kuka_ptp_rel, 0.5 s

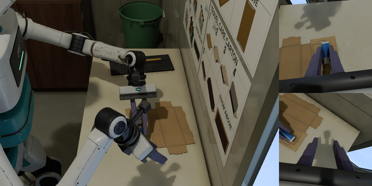R joints 32 45 -20 120 -130 91 18, 524 -245 111, 53 20 -82, 35 -94 0, 45. L joints 57 14 -58 78 -101 73 -42, 502 -87 42, -3 -63 -77, -100 4 1, 20. Torso joints 363. Base. Camera 356 -806 853, 14 75 -65, 98 -18 1

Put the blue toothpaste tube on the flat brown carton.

L: PTP_REL {A1 -1.20, A2 -0.46, A3 -0.72, A4 -1.51, A5 -0.36, A6 -1.45, A7 -1.64}
L: GRIP(34.8)
